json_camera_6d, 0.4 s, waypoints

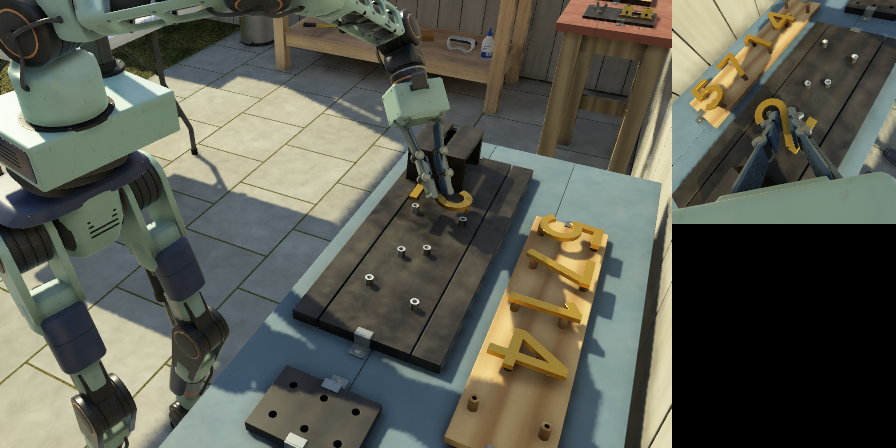R 175 -65 1028, 24 97 -9, -94 21 -27, 16. Base. Camera 633, 0 -80 -60
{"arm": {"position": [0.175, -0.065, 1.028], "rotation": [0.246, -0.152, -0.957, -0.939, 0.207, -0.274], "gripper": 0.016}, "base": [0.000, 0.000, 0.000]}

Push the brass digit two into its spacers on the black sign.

{"arm": {"position": [0.171, -0.061, 1.029], "rotation": [0.248, -0.150, -0.957, -0.939, 0.206, -0.276], "gripper": 0.000}, "base": [0.000, 0.000, 0.000]}
